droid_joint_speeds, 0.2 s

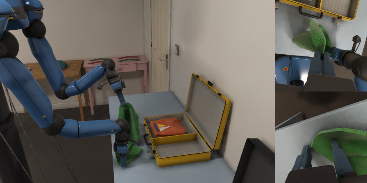R joints -16 12 67 0 -79 -156, 475 -100 21, -1 0 -100, 14 99 0, 42. L joints -14 9 116 11 -105 22, 505 64 288, 27 -27 -92, 1 -96 28, 5. Torso joints 809. Base. Camera 430 -1032 831, 13 91 -40, 99 -16 -4

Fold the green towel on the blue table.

[0.00, 0.01, -0.04, 0.00, 0.03, 0.00, 0.56, 0.00, 0.00, 0.00, 0.00, 0.00, 0.00, 0.98, 0.000, 0.000, 0.000, 0.00]
